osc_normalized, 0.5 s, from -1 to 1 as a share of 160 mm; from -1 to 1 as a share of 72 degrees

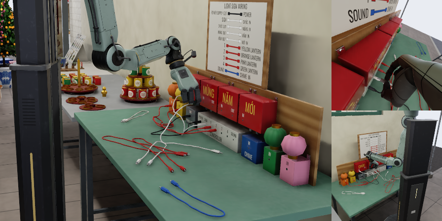R 453 254 128, 16 24 -96, 34 -92 -17, 0, tips 22 43 129, 27 65 131, 8 54 75, -14 52 67. Base. Camera 313 -1598 546, 1 97 -23, 100 -1 2

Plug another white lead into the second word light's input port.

[0.071, 0.027, -0.004, 0.011, -0.041, -0.098, 0.99, 0.000, 0.000, 0.000, 0.000, 0.000, 0.000, 0.000, 0.000, 0.000, 0.000, 0.000, 0.000, 0.000, 0.000, 0.000]
